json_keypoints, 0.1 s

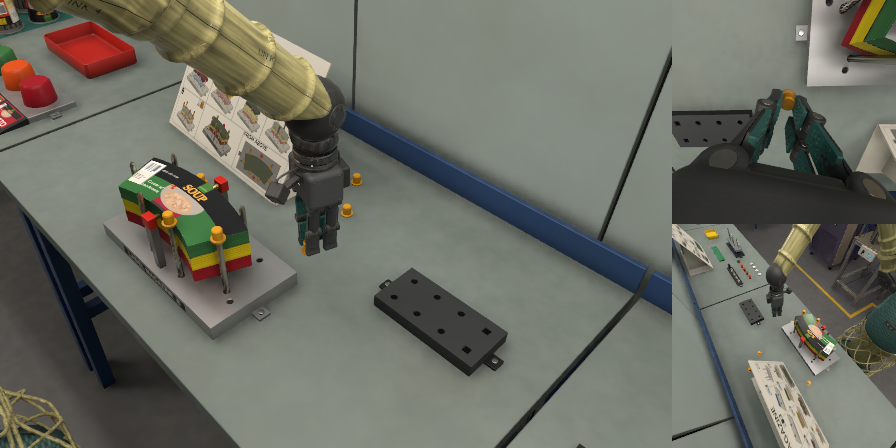R 717 -315 135, 0 -1 -100, 14 99 -1, 16. Base. Camera 341 -927 784, 42 63 -65, 83 -55 1
{"arm": {"points": [716.1, -313.9, 255.3, 714.2, -332.4, 135.4, 719.2, -296.9, 135.2]}, "base": [0.0, 0.0, 0.000]}

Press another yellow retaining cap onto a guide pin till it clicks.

{"arm": {"points": [698.9, -281.2, 290.9, 698.0, -295.1, 170.9, 699.2, -267.5, 170.9]}, "base": [-0.1, 0.1, 0.000]}
